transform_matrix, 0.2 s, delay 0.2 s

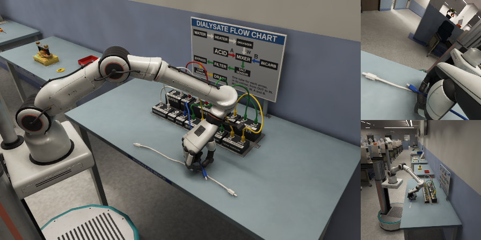R 516 -379 13, 0 -6 -100, -100 10 0, 0, tips 24 52 155, 26 78 158, 9 61 105, -14 57 94, -30 55 85. Base. Camera 0 -1036 836, 45 68 -57, 82 -58 -5
matrix: -0.095 -0.995 -0.003 0.516 -0.994 0.095 -0.057 -0.379 0.057 -0.002 -0.998 0.013; gripper: 0.000; thumb: 0.024 0.052 0.155; index: 0.026 0.078 0.158; middle: 0.009 0.061 0.105; ring: -0.014 0.057 0.094; little: -0.030 0.055 0.085
base: 0.000 0.000 0.000

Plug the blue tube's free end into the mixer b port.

matrix: -0.095 -0.995 -0.003 0.516 -0.994 0.095 -0.057 -0.379 0.057 -0.002 -0.998 0.026; thumb: 0.025 0.057 0.153; index: 0.027 0.071 0.155; middle: 0.009 0.062 0.104; ring: -0.014 0.057 0.092; little: -0.031 0.056 0.084
